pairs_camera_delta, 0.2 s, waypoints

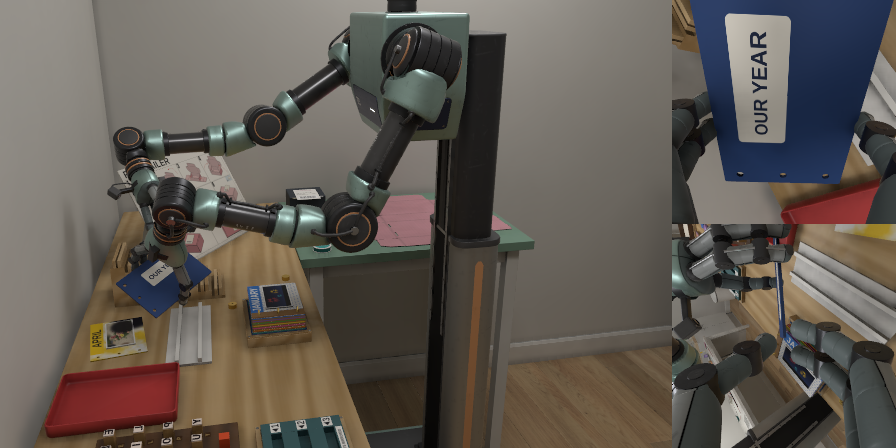R -372 10 1351, 44 80 -40, -34 56 75, 10, tips 0 -14 146, 12 13 146, -12 13 146. L -355 113 1269, -30 64 71, 78 59 -20, 105, tips 0 63 146, 12 -59 147, -12 -59 147. Base. Camera 668, -1 -94 -33

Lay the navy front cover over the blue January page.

R: position x=+0 y=+1 z=+0 rotation rx=-0.1 ry=+0.0 rz=+0.1 grip=-1 thumb thumb_x=+0 thumb_y=+0 thumb_z=+0 index index_x=+0 index_y=+0 index_z=+0 middle middle_x=+0 middle_y=+0 middle_z=+0 | L: position x=+0 y=+0 z=+0 grip=-15 thumb thumb_x=+0 thumb_y=-10 thumb_z=+1 index index_x=+0 index_y=+8 index_z=+1 middle middle_x=+0 middle_y=+7 middle_z=+1 | base forward=-25 left=-3 turn_left=-3.4
